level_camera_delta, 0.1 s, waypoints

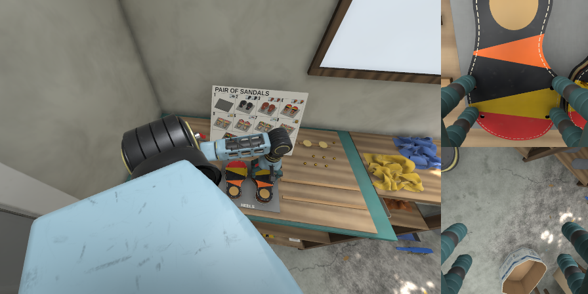R 420 568 -214, 23 96 12, 86 -26 43, 92, tips 18 -54 131, 19 54 131, -19 54 131, -19 -54 131. L 189 617 321, 0 100 1, -99 0 13, 74, tips 18 44 131, 19 -46 131, -19 -46 131, -19 46 131. Base. Head 63 53. Camera 1531, 0 80 60, 100 0 0

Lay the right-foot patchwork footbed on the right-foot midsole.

R499500500500500500501t500500500i500500500m500500500r500499499 L500511500500500500485t500463492i500553483m500553484r500446483 B500500499 E498500
